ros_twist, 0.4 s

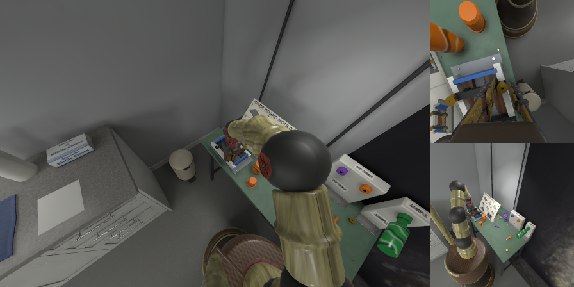R 394 459 90, 0 0 -100, -91 41 0, 34. Base. Camera 28 245 877, 41 37 -83, 67 -74 0

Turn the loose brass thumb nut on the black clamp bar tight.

twist: {linear: {x: 0.002, y: 0.002, z: -0.004}, angular: {x: 0.00, y: 0.03, z: 2.12}}
gripper: {position: 0.034}
cmd_vel: {linear: {x: 0.000, y: 0.000}, angular: {z: 0.000}}
